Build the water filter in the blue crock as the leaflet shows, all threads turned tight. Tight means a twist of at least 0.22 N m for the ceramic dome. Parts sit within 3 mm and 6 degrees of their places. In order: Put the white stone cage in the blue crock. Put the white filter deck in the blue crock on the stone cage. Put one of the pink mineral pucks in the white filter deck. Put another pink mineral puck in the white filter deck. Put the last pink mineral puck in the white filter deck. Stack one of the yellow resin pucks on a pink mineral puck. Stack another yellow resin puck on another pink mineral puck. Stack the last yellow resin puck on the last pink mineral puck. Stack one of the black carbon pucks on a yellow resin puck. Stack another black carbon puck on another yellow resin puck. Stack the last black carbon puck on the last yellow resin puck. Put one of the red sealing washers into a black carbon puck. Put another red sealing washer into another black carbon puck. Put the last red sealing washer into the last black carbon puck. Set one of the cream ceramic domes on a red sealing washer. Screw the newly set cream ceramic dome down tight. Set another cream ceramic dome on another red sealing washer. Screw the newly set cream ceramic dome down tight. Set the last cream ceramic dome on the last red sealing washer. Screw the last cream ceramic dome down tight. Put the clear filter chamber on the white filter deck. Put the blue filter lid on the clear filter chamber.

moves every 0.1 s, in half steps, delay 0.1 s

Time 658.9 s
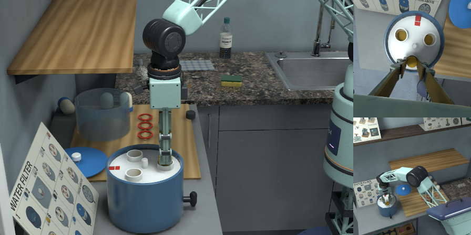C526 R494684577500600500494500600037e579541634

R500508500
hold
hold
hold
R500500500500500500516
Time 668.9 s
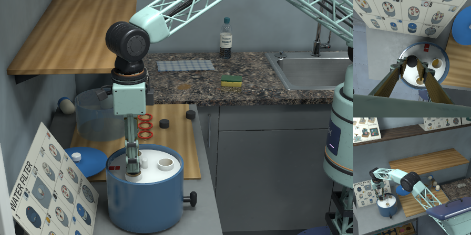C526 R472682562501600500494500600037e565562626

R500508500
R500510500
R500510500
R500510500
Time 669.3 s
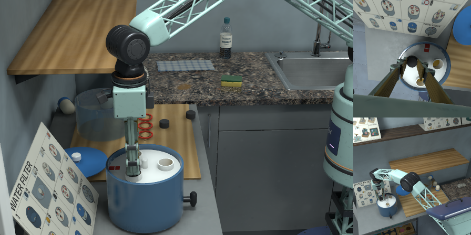C526 R472684562501600500494500600037e565563625

R500508500
hold
R502502500
hold
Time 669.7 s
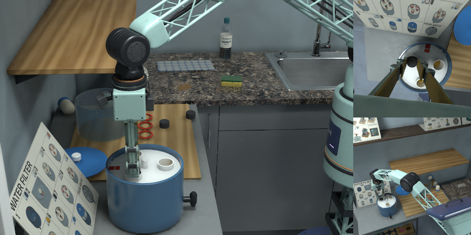C526 R472685562501600500494500600037e564563625

R500500500
R500500500500500500516
R500500500
hold
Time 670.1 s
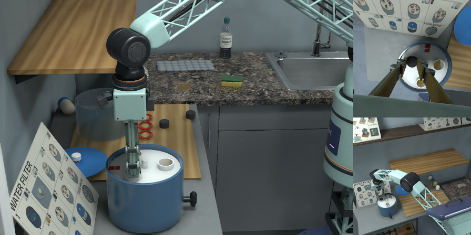C526 R473686562501600500494500600042e565563625

hold
hold
hold
R500484500
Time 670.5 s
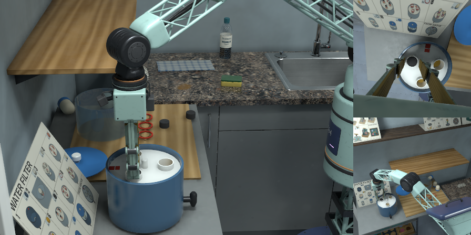C526 R473686562501600500494500600054e565563625

R502464504
R512446523
R523440548
R535440577
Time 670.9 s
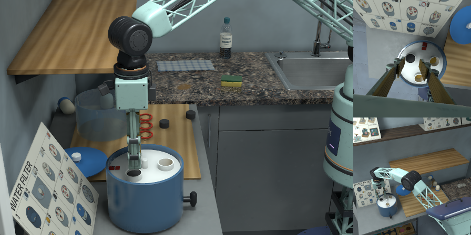C526 R474677566500600500494500600054e567559627

R543446597
R546458611
R544470617
R538486621
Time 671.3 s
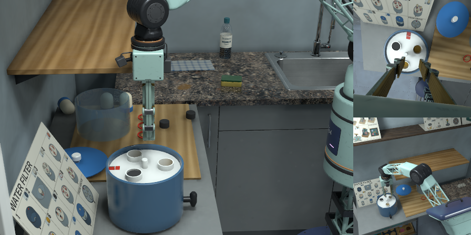C526 R483667587499600499494501600054e577538641

R532498624
R525510626
R521518628
R515528625
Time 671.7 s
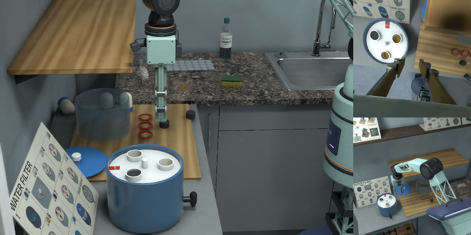C526 R490667615499600498494502600054e584525657

R509534625
R507540625
R504544623
R500546620
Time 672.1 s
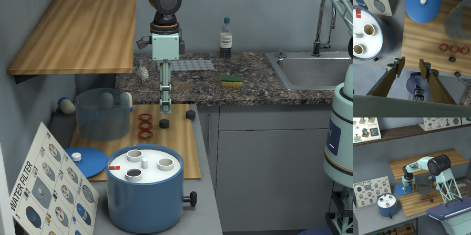C526 R493675642500600498494502600054e584521671

R498550620
R496552620
R494552618
R494554618
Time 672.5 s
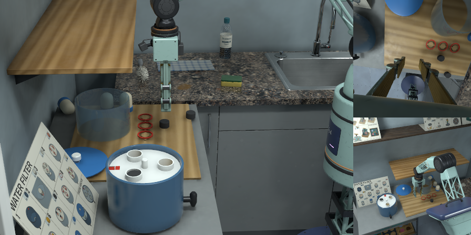C526 R492686668501600498494502600054e579522683

R492554618
R492556616
R492556610
R495556596
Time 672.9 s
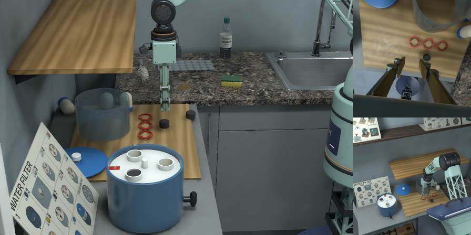C526 R491698693501600498494502600054e572527697

R494552580
R498550558
R497546538
R499536518
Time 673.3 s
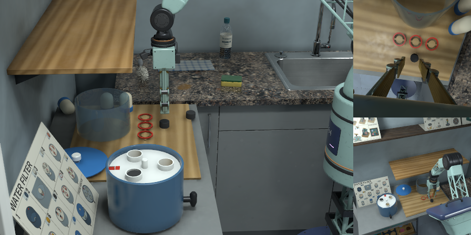C526 R490709709501600498494502600054e565533707

R498526506
R500512500
hold
hold
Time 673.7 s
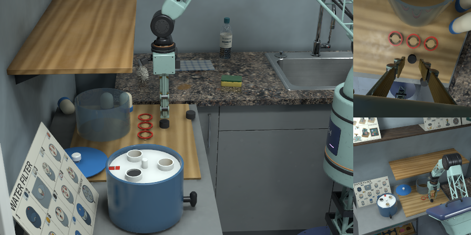C526 R490713711501600500494500600054e562536708

hold
R498516500
R498532500
R498540500
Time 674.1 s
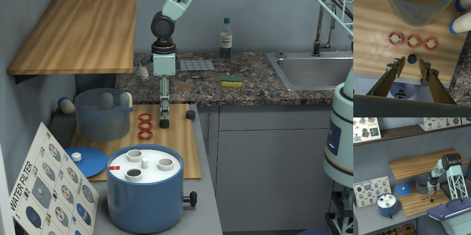C526 R489716711501600500494500600054e561537708

R500536500
R502528500
R500520500
R500508500
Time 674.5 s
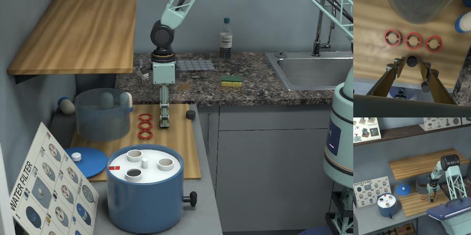C526 R489723711501600500494500600054e557542708

hold
R500500500500500502469
hold
hold
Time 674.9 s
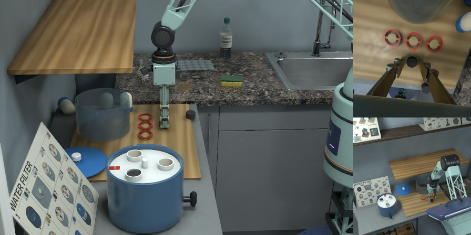C526 R489724711500600500494500600054e556542708

hold
hold
hold
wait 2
R500482498
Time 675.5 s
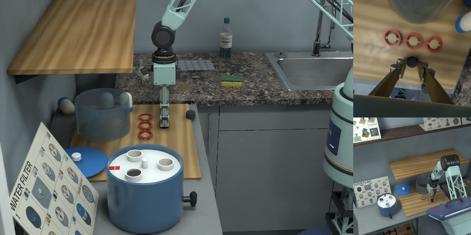C526 R489724711500600500494500600037e557542708

R500464494
R506444476
R507434454
R511428425
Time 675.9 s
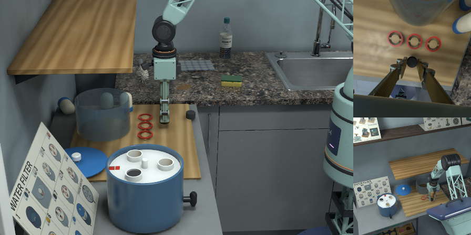C526 R490718709499600500494500600037e561537706

R513432403
R512438391
R510440386
R506444384
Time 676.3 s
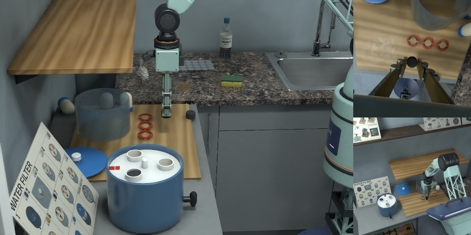C526 R492701689499600501495499600037e571528694

R504446382
R500448382
R500450382
R498450382
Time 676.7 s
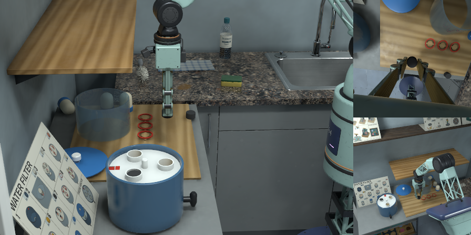C526 R493689663499600502494498600037e578523681

R496450379
R496452379
R496454379
R492456379
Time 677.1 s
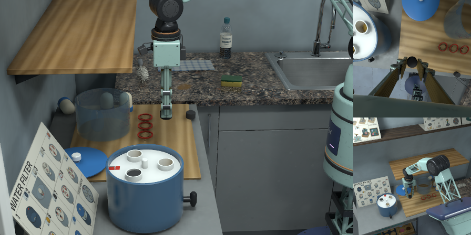C526 R493679640500600501495499600037e583523668

R488458379
R478464378
R466470381
R445488394
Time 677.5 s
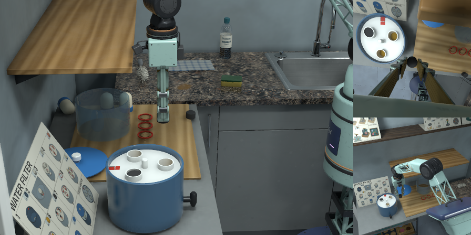C526 R491669614500600502494498600037e583526655

R428508413
R426534437
R435552459
R453558479
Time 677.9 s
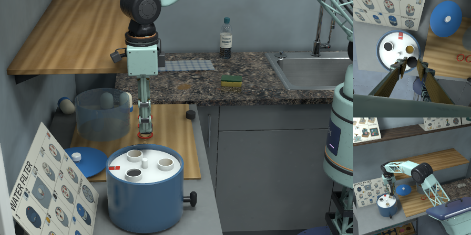C526 R479667593502600502494498600037e572541644

R472556492
R488542499
R496530502
hold
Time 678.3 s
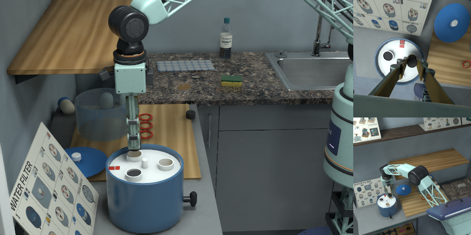C526 R471678588501600501494499600037e566550641

R500504502
hold
hold
hold
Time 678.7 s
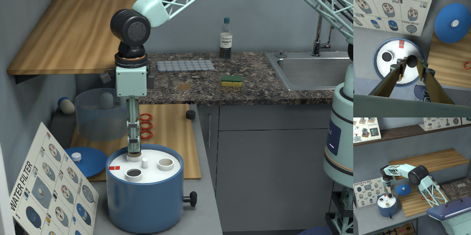C526 R471681588500600500494500600037e566549641

R500502500
R500504500
R500508500
R500510500
R500510500
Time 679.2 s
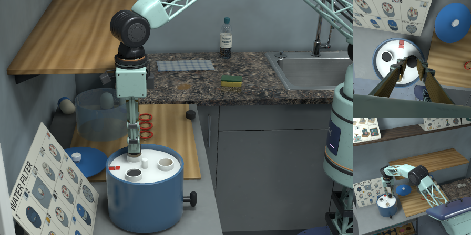C526 R471681588500600500494500600037e566550641

R500508500
R500508500
R500510500
R500510500
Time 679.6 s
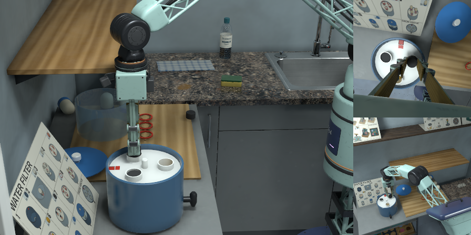C526 R471684588500600500494500600037e565551640

R500510500
hold
hold
hold
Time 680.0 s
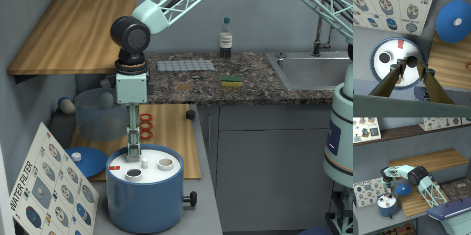C526 R471686588500600500494500600037e565551640

R498500500500500500516
hold
R500500500
hold
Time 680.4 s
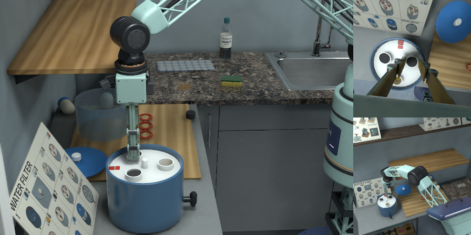C526 R471686588500600500494500600051e565552640

hold
hold
R500482500
R502462500
R516438503
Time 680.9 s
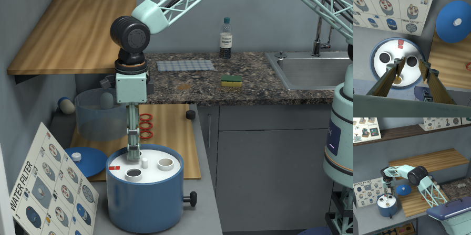C526 R471685588500600500494500600054e565551640

R531428510
R554430528
R569444545
R572466567
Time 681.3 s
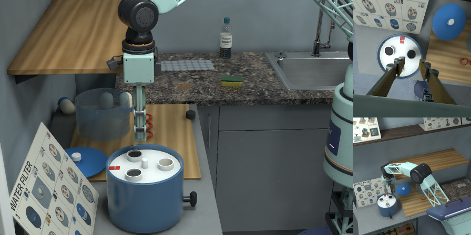C526 R478670591499600500494500600054e574540644

R562484584
R549500598
R539510603
R529518606
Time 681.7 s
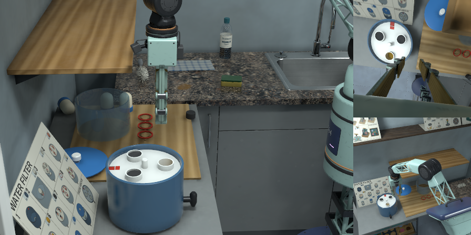C526 R491666608498600499494501600054e585524656

R523522608
R519524608
R517526607
R515528607
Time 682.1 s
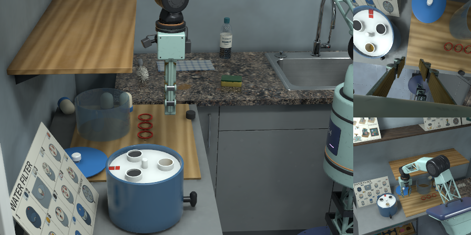C526 R497670632499600499494501600054e588519668

R515530607
R517530605504500498500
R517532603
R519534604
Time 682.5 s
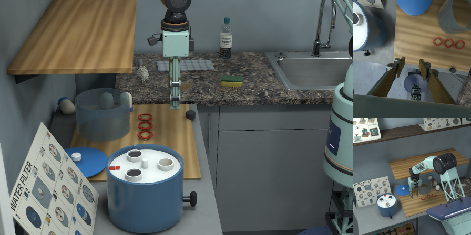C526 R500677655500600498494501600054e588516679

R521534604
R521536604
R521536602
R521538602
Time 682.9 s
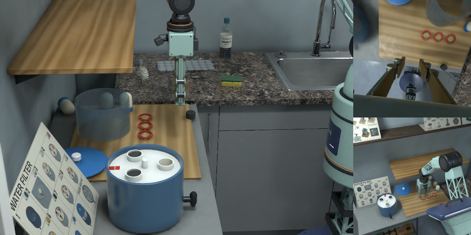C526 R504683675500600499494501600054e587516690

R521538602
R521538600
R521540600
R521544600
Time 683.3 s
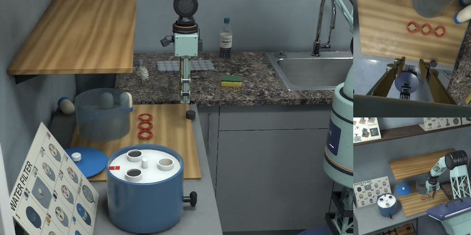C526 R509692697500600498494502600054e584517702

R519546598
R518546589
R515546579
R510548561
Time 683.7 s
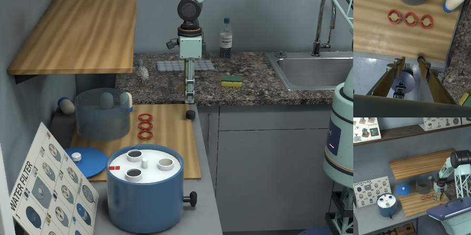C526 R514702721500600498494502600054e580521715

R509544541
R505536520
R500524506
R500512500
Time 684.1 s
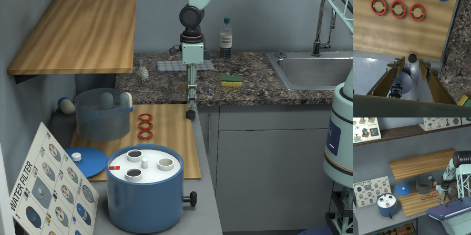C526 R516712731500600499494501600054e575526722

R500504500
hold
hold
R500516498
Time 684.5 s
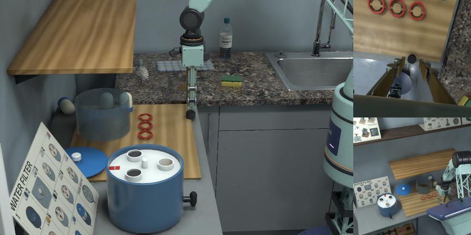C526 R516713731500600500494500600054e573527721

R500530498
R498538500
R500536500
R502530500
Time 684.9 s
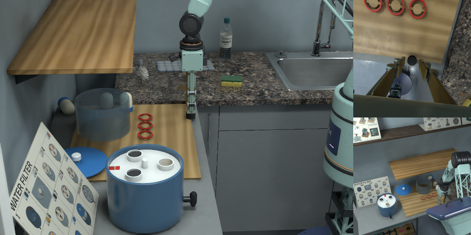C526 R515719731500600500494500600054e570530722

R500520500
hold
R500502500
hold
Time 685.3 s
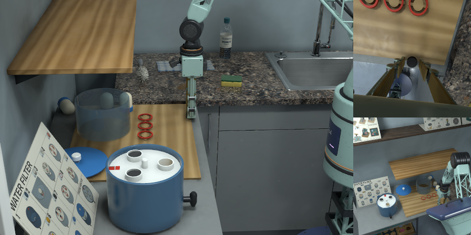C526 R515724731500600500494500600054e567533722

R500500500500500500469
hold
hold
hold
hold
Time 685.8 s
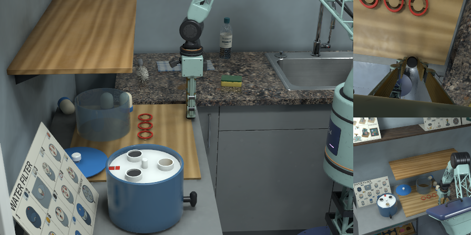C526 R515723731500600500494500600038e567533722

hold
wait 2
R500484500
R500468494
R498456470
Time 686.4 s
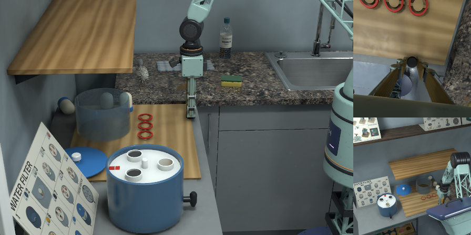C526 R515722731500600500494500600037e567532722

R492454441
R488454413
R485456395
R484460385
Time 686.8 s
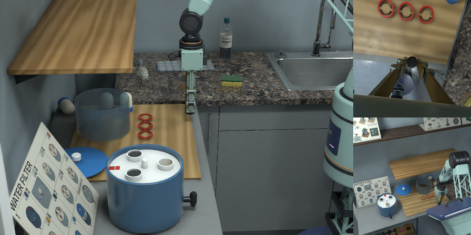C526 R514712719500600501494499600037e573526713

R482464380
R482464380
R482466380
R482466378
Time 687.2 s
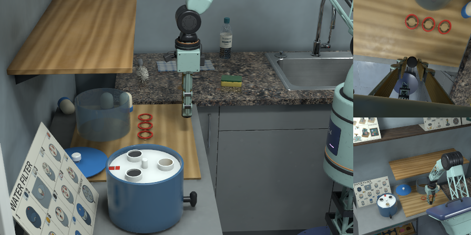C526 R510704694500600502494498600037e577522696

R484466379
R482466380
R482466380
R482464378
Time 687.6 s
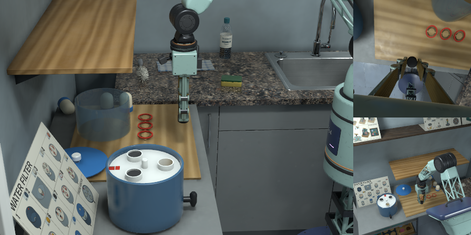C526 R507696667500600502494498600037e581521681

R482462378
R484462379
R484464381
R482466380
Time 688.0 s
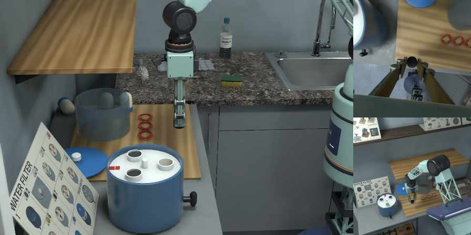C526 R504689644500600502494498600037e584522668

R482468378
R482472376
R480476376
R480482380
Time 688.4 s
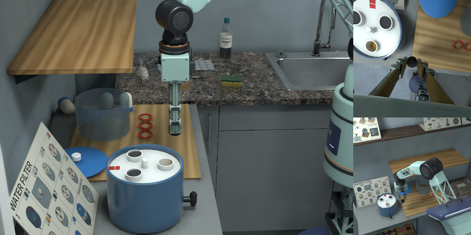C526 R500680614501600502494498600037e584526655

R480488384
R483494397
R484502409
R487508427
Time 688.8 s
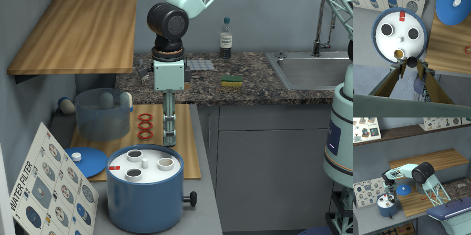C526 R496677589501600502494498600037e582533642

R488514445
R494518472
R497520490
hold
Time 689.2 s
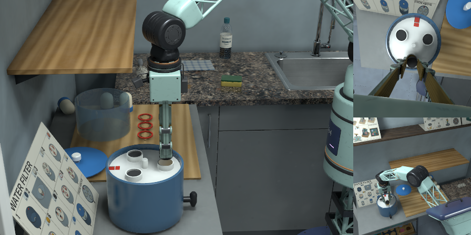C526 R494679577501600502494498600037e580540635

hold
hold
R498500500
hold
